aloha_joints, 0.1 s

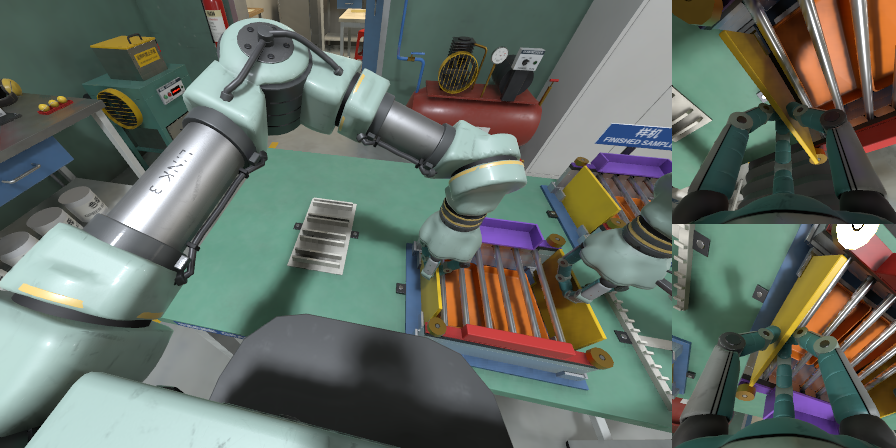R joints 99 72 -97 121 -124 111 103, 392 -373 907, 1 -2 -100, 0 100 -2, 1, tips 0 -12 146, 4 4 146, -6 4 145. L joints 109 -6 -106 97 -97 82 -16, 390 -125 907, 1 -3 -100, 0 -100 3, 1, tips 0 11 147, 5 -5 146, -5 -5 145. Torso joints 298. Base. Camera 103 12 1331, 65 13 -75, 19 -98 0
[1.894, -0.101, -1.857, 1.686, -1.700, 1.423, -0.286, 0.01, 0.000, 0.011, 0.147, 0.005, -0.005, 0.146, -0.005, -0.005, 0.145, 1.735, 1.260, -1.688, 2.111, -2.156, 1.929, 1.792, 0.00, 0.000, -0.012, 0.146, 0.004, 0.004, 0.146, -0.006, 0.004, 0.145, 0.298, 0.000, 0.000, 0.000]

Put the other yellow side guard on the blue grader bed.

[1.891, -0.099, -1.859, 1.688, -1.702, 1.420, -0.283, 0.01, 0.000, 0.001, 0.141, -0.005, 0.002, 0.138, 0.005, 0.002, 0.137, 1.733, 1.260, -1.689, 2.111, -2.156, 1.928, 1.792, 0.00, 0.000, -0.003, 0.141, -0.006, -0.003, 0.138, 0.005, -0.003, 0.138, 0.298, 0.000, 0.000, 0.000]
